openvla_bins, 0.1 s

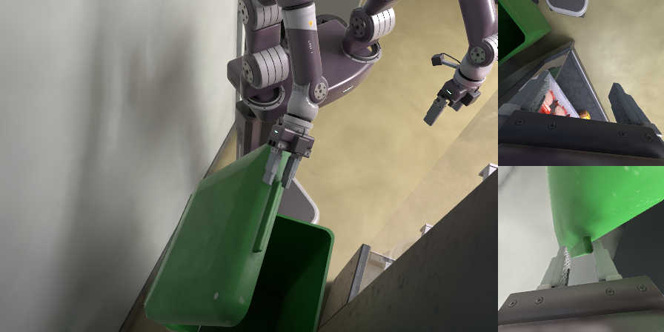R 66 34 924, -33 94 13, 83 22 51, 39. L 537 -148 1091, -4 53 85, 85 -43 31, 94. Camera 2113, 4 -53 -85

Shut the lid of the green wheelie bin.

141 139 135 126 117 122 115 128 128 128 128 128 128 255
